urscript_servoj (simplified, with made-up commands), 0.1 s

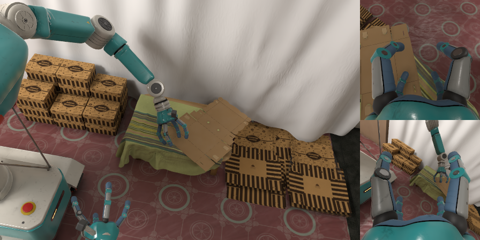R joints 43 23 -10 90 105 -88 32, 457 -71 446, -31 94 -15, 90 25 -35, 126, tips 0 -73 123, 72 0 123, 0 72 123, -72 0 123. L joints 52 59 -54 72 123 -22 62, 609 314 254, 48 -56 -67, -23 -83 52, 84, tips 0 50 123, 48 0 123, 0 -48 123, -47 0 123. Torso joints 19. Camera 661 -401 1263, -4 63 -78, 99 15 7
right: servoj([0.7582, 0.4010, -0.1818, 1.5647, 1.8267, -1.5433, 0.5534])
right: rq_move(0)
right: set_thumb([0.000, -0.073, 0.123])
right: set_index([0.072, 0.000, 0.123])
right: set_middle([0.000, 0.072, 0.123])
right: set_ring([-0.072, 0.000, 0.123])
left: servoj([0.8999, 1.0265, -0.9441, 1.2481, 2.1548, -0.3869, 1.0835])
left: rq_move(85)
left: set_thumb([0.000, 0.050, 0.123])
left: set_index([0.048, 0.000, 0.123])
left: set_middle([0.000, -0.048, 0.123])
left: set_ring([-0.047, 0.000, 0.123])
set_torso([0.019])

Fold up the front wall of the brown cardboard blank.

right: servoj([0.7581, 0.4009, -0.1821, 1.5631, 1.8266, -1.5434, 0.5522])
left: servoj([0.9753, 1.0626, -1.1577, 1.3636, 2.0916, -0.0697, 1.3414])
left: rq_move(113)
left: set_thumb([0.000, 0.045, 0.123])
left: set_index([0.036, 0.000, 0.123])
left: set_middle([0.000, -0.036, 0.123])
left: set_ring([-0.035, 0.000, 0.123])
